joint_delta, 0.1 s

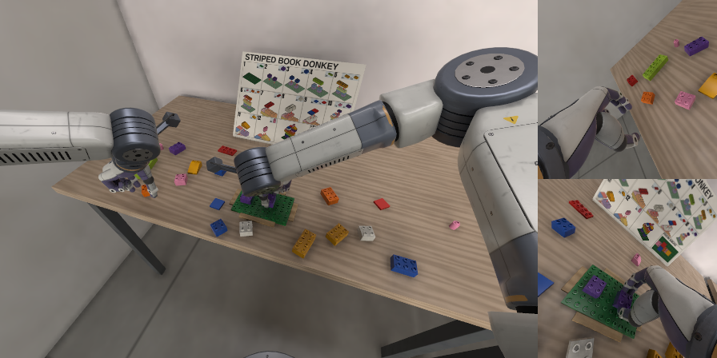R joints 106 13 -114 111 64 -84 122, 504 -16 787, 0 -1 -100, 94 -35 0, 26, tips 14 26 124, 24 66 125, 7 67 125, -10 42 57, -22 41 51. L joints 118 50 -123 119 72 -96 131, 498 300 841, 0 0 -100, -42 -91 0, 48, tips 15 -15 124, 24 -78 125, 7 -78 125, -10 -40 66, -21 -39 59. Torso joints 529. Base. Head -2 46. Camera 131 -3 1242, 70 -2 -71, -3 -100 0

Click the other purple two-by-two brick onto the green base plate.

R498501500503496499510485t503530489i498483494m499486494r500500500l501499501 L500500500500500500500501t500500500m500499500r500500500l500500500 B500500500
